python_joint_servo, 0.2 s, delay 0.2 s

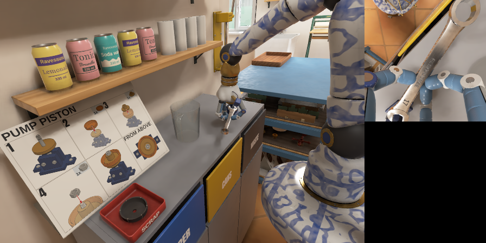R joints 46 12 41 117 -11 51 -19, 438 -66 83, 5 -2 -100, 94 33 4, 11, tips 0 -23 133, 7 5 133, -7 5 133. Torso joints 511. Base. Camera 62 588 485, 61 -64 -48, -75 -66 -8
arm.servo_j([0.810, 0.205, 0.716, 2.051, -0.193, 0.892, -0.323])
arm.gripper.move(0.011)
arm.move_thumb(0.000, -0.023, 0.133)
arm.move_index(0.007, 0.005, 0.133)
arm.move_middle(-0.007, 0.005, 0.133)
torso.move(0.511)
base.move(0.000, 0.000, 0.000)

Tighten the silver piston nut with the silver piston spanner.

arm.servo_j([0.941, 0.149, 0.727, 1.971, -0.147, 0.979, -0.797])
arm.gripper.move(0.000)
arm.move_thumb(0.000, -0.019, 0.130)
arm.move_index(0.003, 0.001, 0.129)
arm.move_middle(-0.003, 0.002, 0.129)
